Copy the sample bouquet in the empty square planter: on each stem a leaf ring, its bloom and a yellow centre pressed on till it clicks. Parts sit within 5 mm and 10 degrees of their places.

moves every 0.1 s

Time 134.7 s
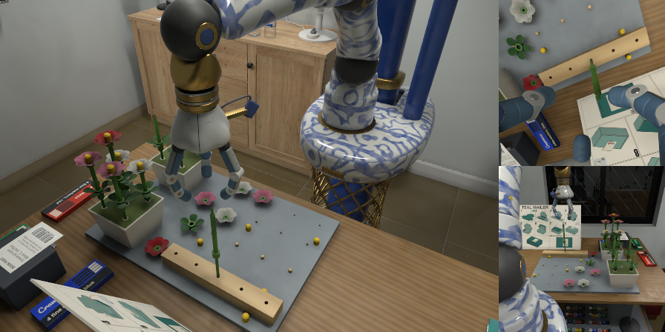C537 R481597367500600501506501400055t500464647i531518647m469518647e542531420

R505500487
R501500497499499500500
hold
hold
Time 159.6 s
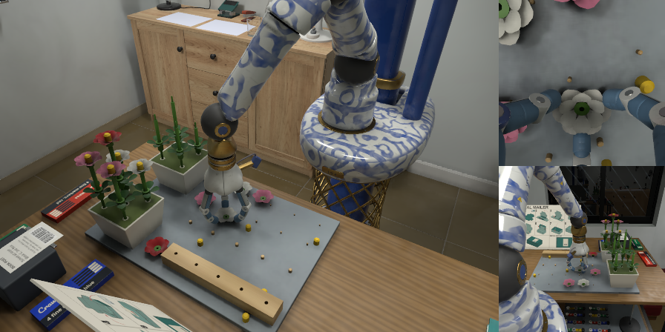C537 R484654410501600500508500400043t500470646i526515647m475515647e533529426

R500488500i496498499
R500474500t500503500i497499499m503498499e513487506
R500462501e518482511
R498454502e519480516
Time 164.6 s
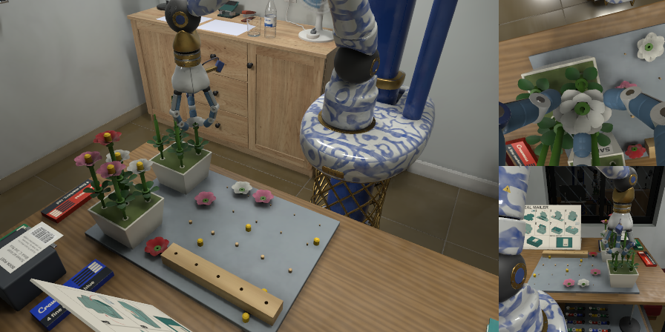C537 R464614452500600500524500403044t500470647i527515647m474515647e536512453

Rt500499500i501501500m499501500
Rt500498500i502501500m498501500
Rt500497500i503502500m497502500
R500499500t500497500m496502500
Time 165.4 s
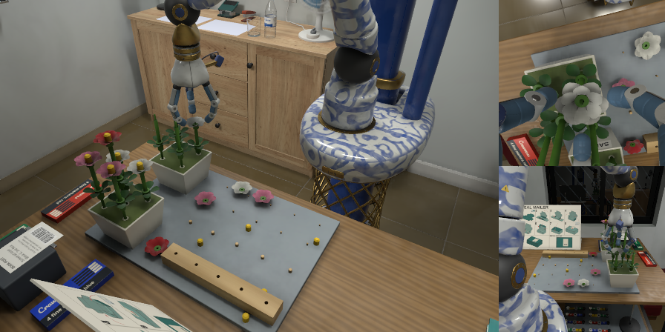C537 R464610452500600500524500403053t500466647i530517647m470517647e538511454

R510481485
R515494477
R519505470
R523511464
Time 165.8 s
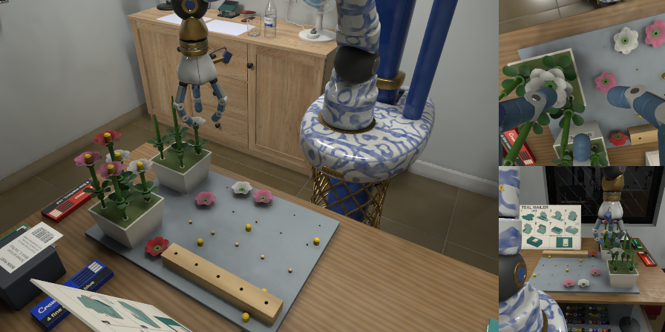C537 R471606442500600500524500403053t500466647i530518647m470517646e543509455

R527513460e513500490
R528514458
R528514458
R527513459
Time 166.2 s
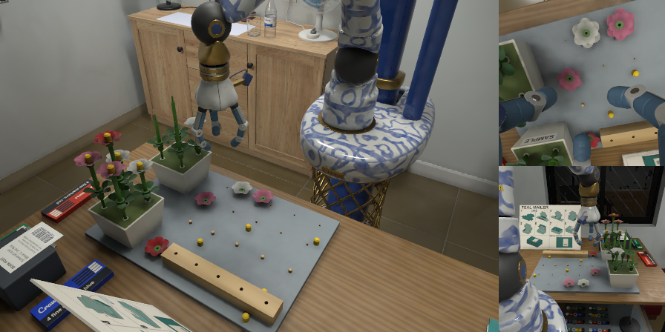C537 R483612424500600501524501403053t500466647i530518647m470517646e548509450

R527514459
R525519462
R523524466499500500500
R518531473
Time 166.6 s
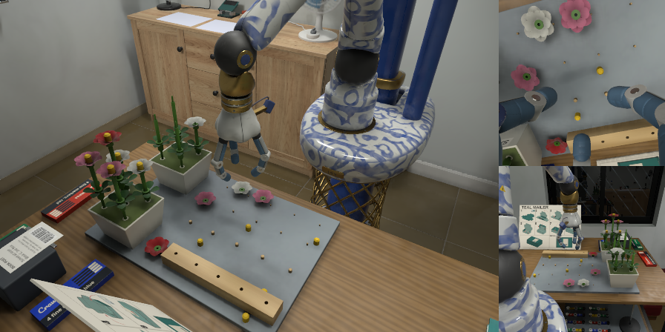C537 R494620407500600501524501403053t500466647i530518647m470517646e551512442

R513538481
R507544490e492517474
R502547497e488519475
R500538500e487516482
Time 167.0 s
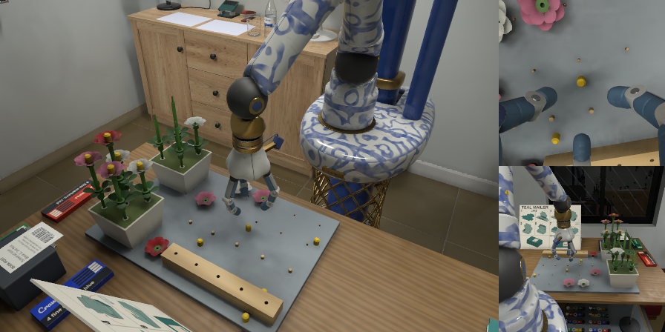C537 R497639401500600501524501403053t500466647i530518647m470517646e547520431

R499527501e489512489
R499514501e494506495
R500504501
hold
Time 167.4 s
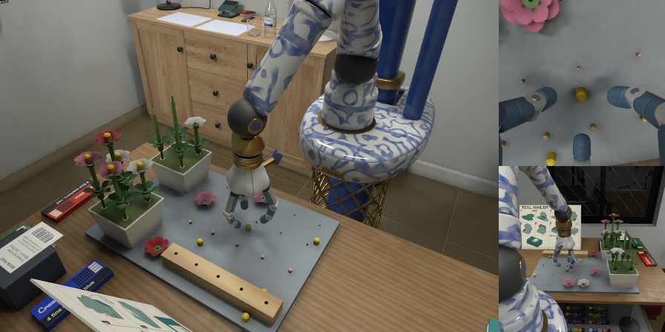C537 R497647402500600500524500403053t500466647i530518647m470517646e544523427

hold
R499505500t500503500i497498500m502499500
R499510500t500505500i495497500m504498500
R500513500t500505500
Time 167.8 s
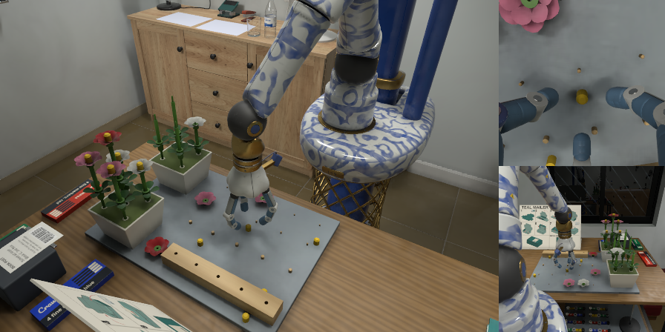C537 R497649402500600500524500403048t500468647i528516647m472516646e543524427

R501514500t500505500i495497500m504498500
R500512501t500505500i495497500m504498500
R499509500t500505500i495497500m504498500
R500505500t500505500i495497500m504498500
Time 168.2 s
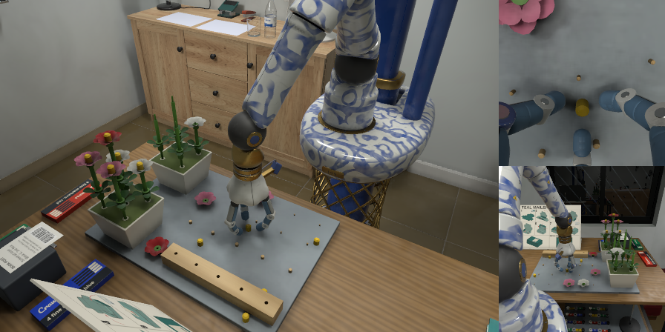C537 R497654402500600500524500403036t500475647i522513647m476514646e541527424

Rt500505500i495497500m504497500
Rt500505500i495497500m504497500
Rt500505500i495497500m504497500
Rt500505500i495497500m504498500
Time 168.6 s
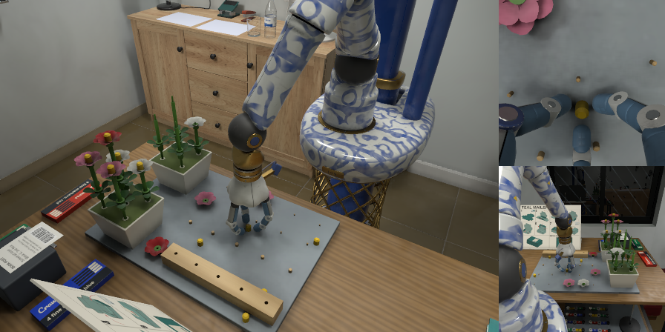C537 R497655402500600500524500403024t500481647i517510647m481511647e540527424

Rt500505500i495497500m504498500
Rt500505500i495497500m504498500
Rt500505500i495497499m504498500
Rt500505500i495497499m504498500
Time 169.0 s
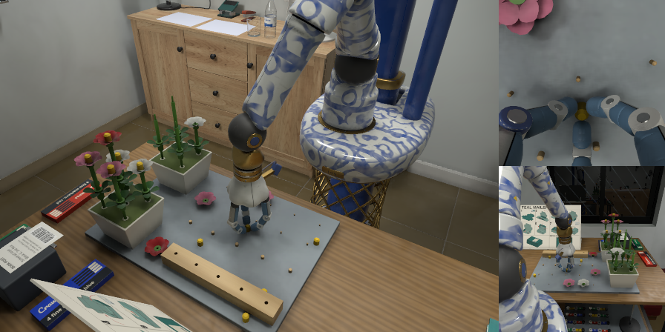C537 R497655402500600500524500403012t500487647i511506647m485508647e540527424

Rt500505500i495497500m504497500
Rt500502499i497498499m503498499
Rt500502498i497498498m503498498
Ri497498497
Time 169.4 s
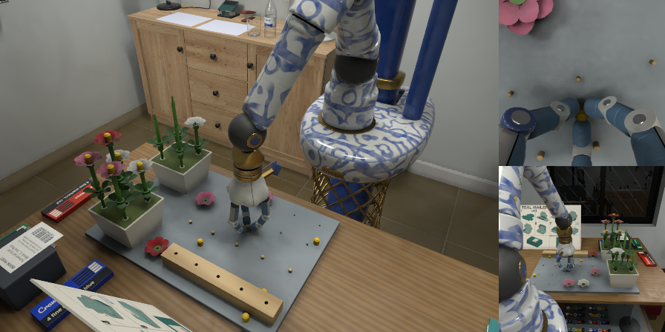C537 R497655402500600500524500403010t500488647i510505647m486508647e540527424

hold
Ri497499498
hold
R500498500
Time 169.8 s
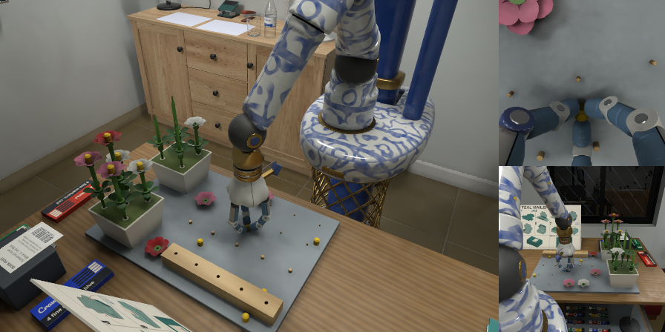C537 R497655402500600500524500403010t500488647i510506647m486508647e540527424

R500488501
R499476503
R495465508
R489459515
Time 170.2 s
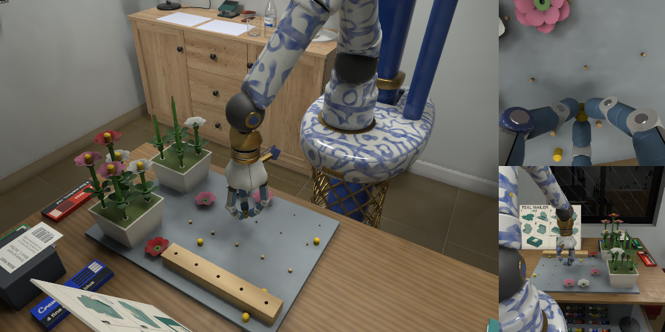C537 R496645403500600500524500403010t500488647i510506647m486508647e544521430

R484461524
R480465531e503485523
R477468534
R477469534
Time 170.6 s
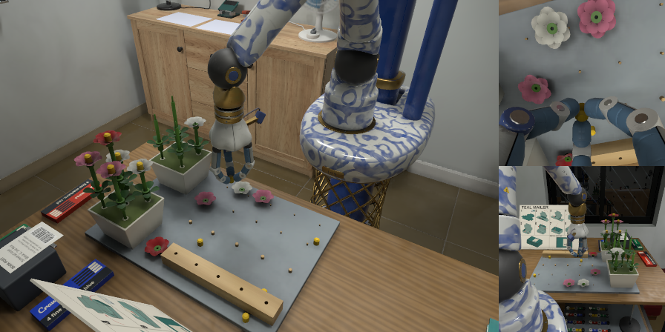C537 R487627418500600499524499403010t500488647i510506647m486508647e545514441

R477470535
R477471535
R477471534
R477471534
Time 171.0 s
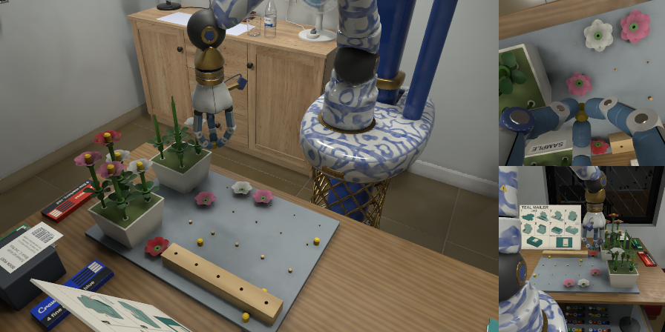C537 R477614433500600499524499403010t500488647i510506647m486508647e544510450

R477470534
R477471534
R481475529
R484480524
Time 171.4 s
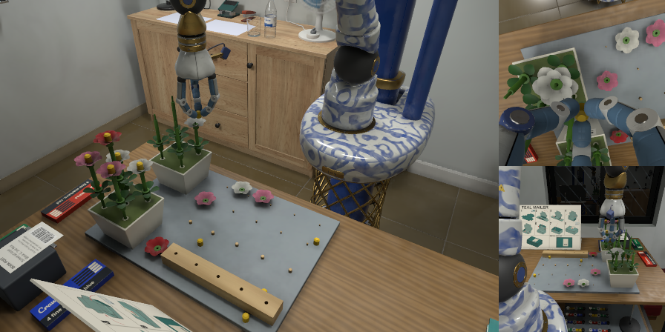C537 R468602447500600499524499403010t500488647i510506647m486508647e543509456

R487486519
R491494514
R495504508
R498511504
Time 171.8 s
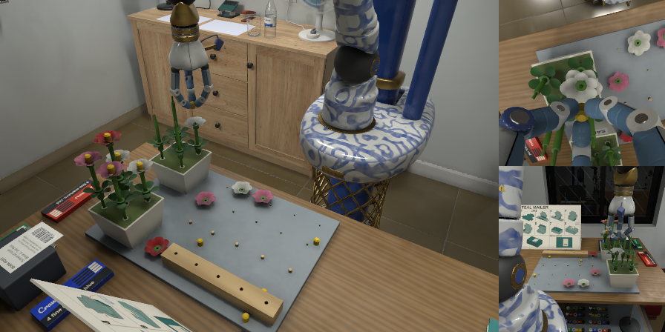C537 R464601452500600499524499403010t500488647i510506647m486508647e540509457

R499508501
R500503500
hold
hold
R504506504t500502499i498498499m504499498
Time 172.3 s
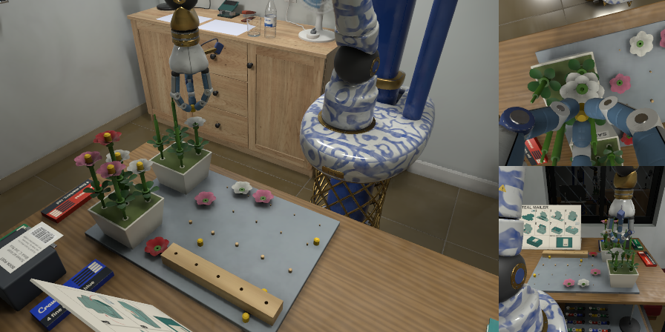C537 R464603452500600500524500403010t500488647i510506647m486508647e539510457

R507512507
R504515504
R499515499e494505491
R497511497
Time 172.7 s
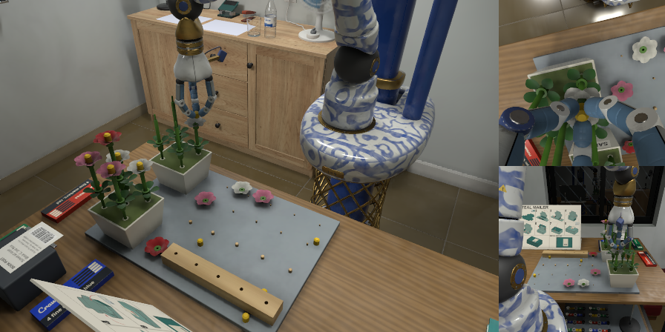C537 R466609454500600500524500403010t500488647i510505647m487508646e539510456

R498506497
R498503499
R498503498m502498499
hold
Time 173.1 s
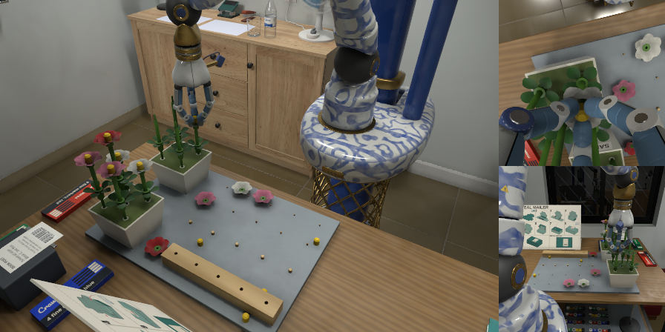C537 R465611453500600500524500403010t500488647i510505647m487508646e537511454

R500501500
R501501500
hold
hold
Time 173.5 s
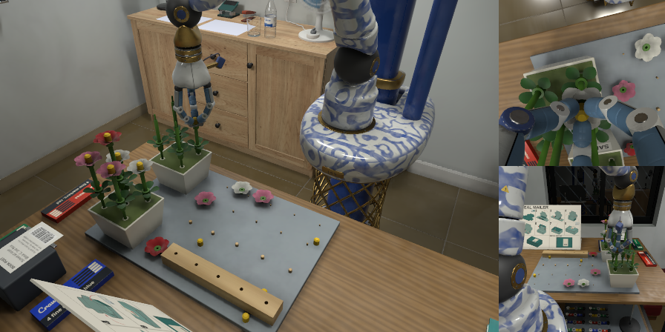C537 R465612452500600500524500403010t500488647i510505647m487508646e537511454

hold
Rt500501499i498500499m501499499
Rt500501500i499500500m501500500
R500500500t500499500i501500500m499501500
Rt500498500i502501500m499501500
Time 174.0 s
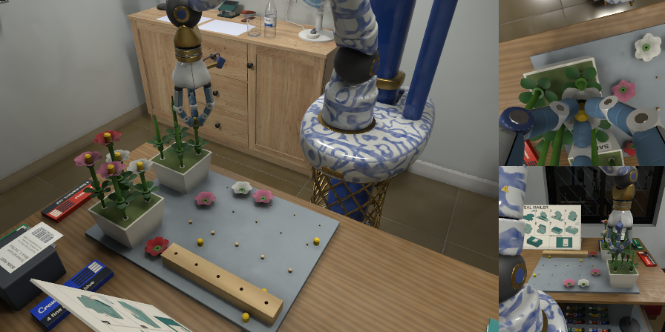C537 R465612452500600500524500403011t500488647i511506647m486509647e537511454

Rt500497500i503501500m498501500
Rt500497500i503502500m497501500
Rt500496500i504502500
R500499499i503502500m499500500
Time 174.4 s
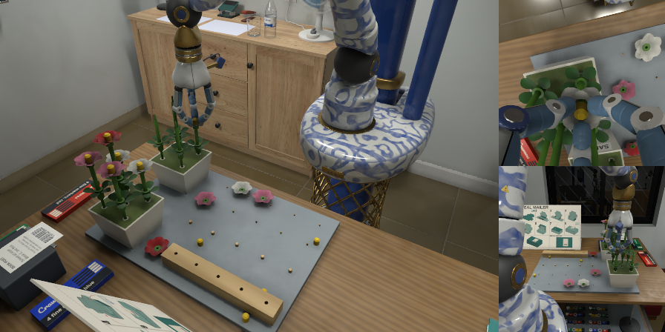C537 R465612452500600500524500403018t500484647i514507647m484510647e537511454

R499493499m501499500
R498488499
R499491500
hold
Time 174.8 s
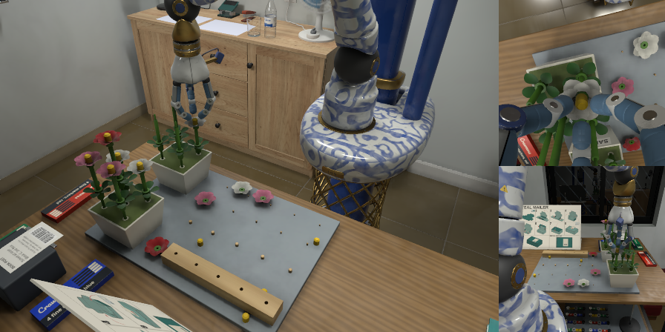C537 R464608452500600500524500403020t500482647i516509647m484509647e538511455

hold
hold
Rt500505500i495498500m504498500
hold
R499500500t500505500i495497500m504498500
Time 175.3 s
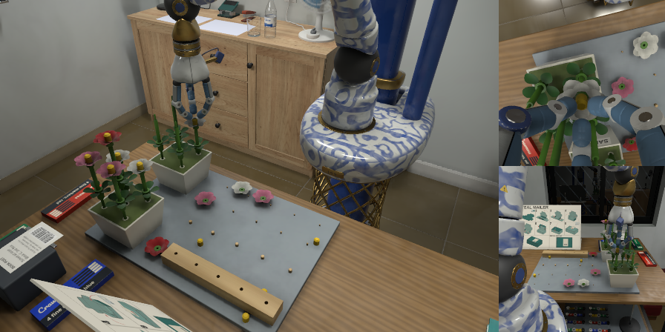C537 R464608452500600500524500403012t500487647i512507647m487507647e538511455

Rt500505500i495497500m504497500
Rt500502499i496498498m503498499
Rt500508496i488493493m511494494
Rt500502500i497498499m502499499
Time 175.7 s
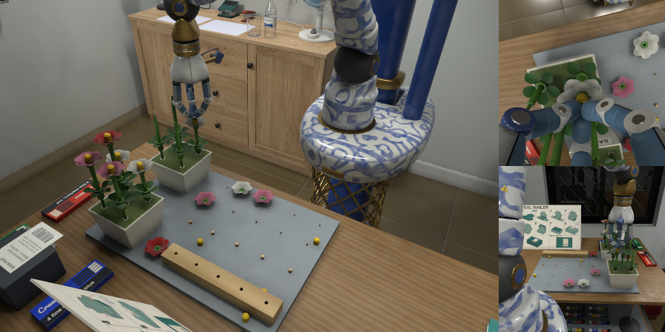C537 R464608452500600500524500403000t500492645i506503645m493504645e538511455

Rt500506498i493496497m507496497
Rt500501500i498499500m501500500
Rt500499501i502501501m499501501
hold
R500501500
hold
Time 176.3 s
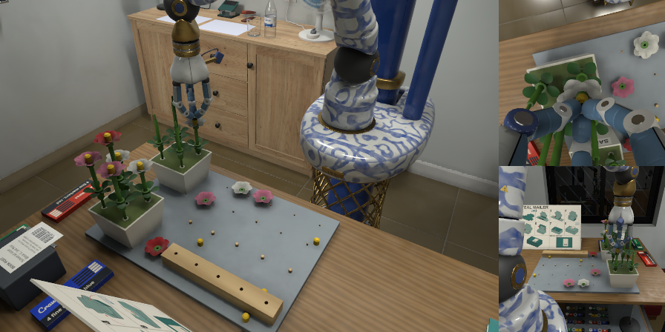C537 R464609452500600500524500403003t500491647i508505646m492505646e538511455

hold
R500502500
R500504500
R500506500
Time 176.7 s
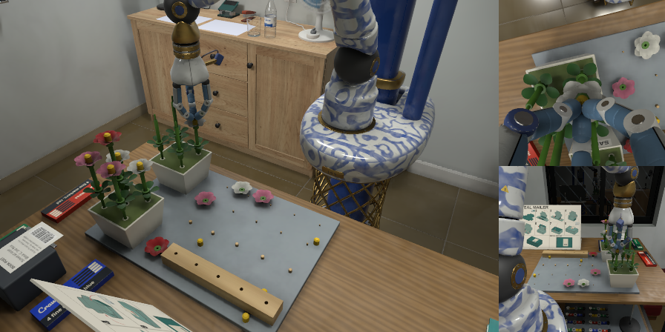C537 R464610452500600500524500403003t500491647i508505646m492505646e537511454

R500508500
R500509500
R501510500
R501510500i501500501m500500501
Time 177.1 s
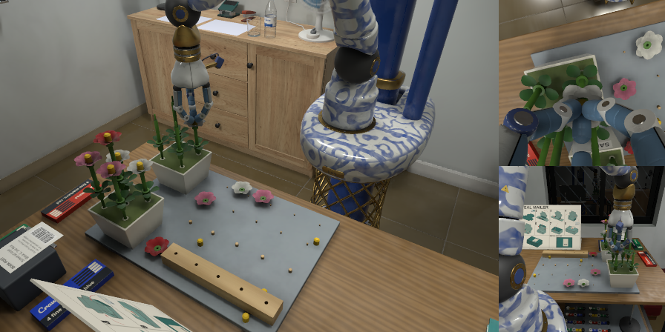C537 R464611452500600499524500403003t500491646i507505646m491505646e536512454

hold
Rt500499500
hold
Ri502500502m501500501
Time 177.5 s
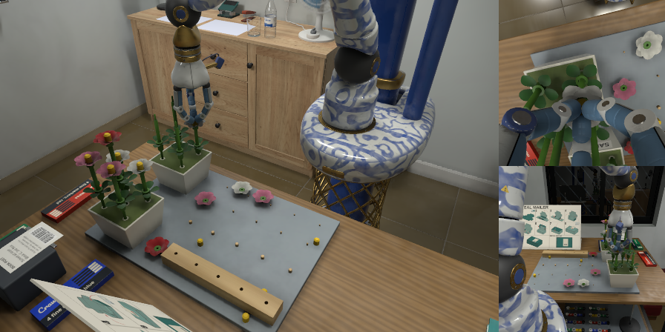C537 R464611452500600499524500403003t500490646i508504646m492505646e536512454

Ri501500501m501500500
R500506501t500504498i496498498m505497497
R500502500t500505498i494497497m506497497
R500499500m506497497
R500498500
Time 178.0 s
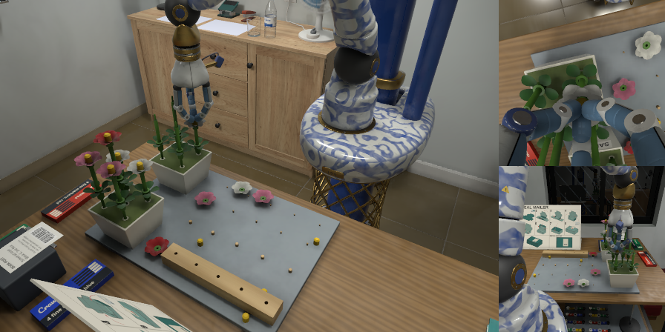C537 R464611452500600500524500403001t500491646i507504646m492504646e537512454

hold
R500498500
hold
R500499500
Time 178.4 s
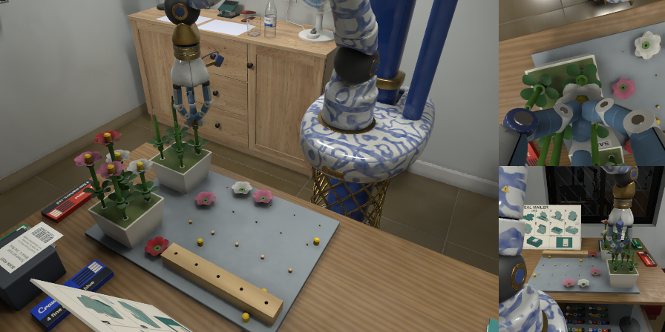C537 R464610452500600500524500403000t500492646i506504645m493504645e537511454

R500499500t500504498i495497497m506497497
R500498500m505497497
R500498500t500498501i502501501m498501501
hold
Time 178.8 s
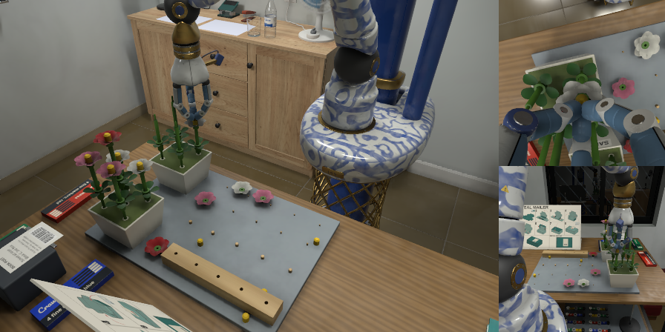C537 R464610452500600500524500403001t500491646i507504646m492504646e537511454

Rm499501501
hold
hold
R500489500t500494500i506503500m495503500
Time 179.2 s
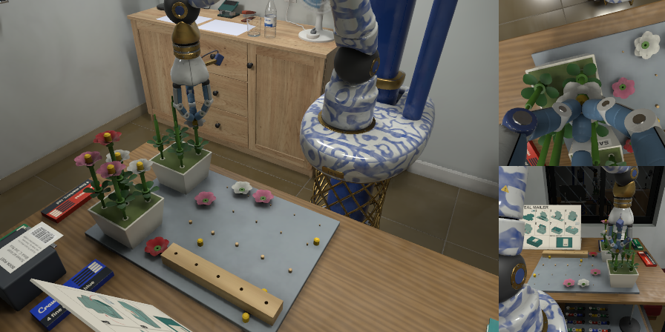C537 R464609452500600500524500403003t500490646i508505646m492505646e537511454

R499478499t500492500i508504500m493504500
R497476497t500493500
R495481495
R496489496
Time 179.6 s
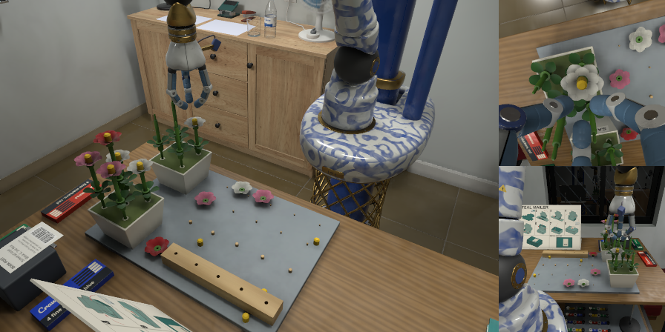C537 R463600451500600500524500403019t500482646i516508646m485509646e539510456

hold
hold
hold
R508505496500496500500t500494500i505503500m494503500
R517510492500491500500t500488500i510506500m490506500
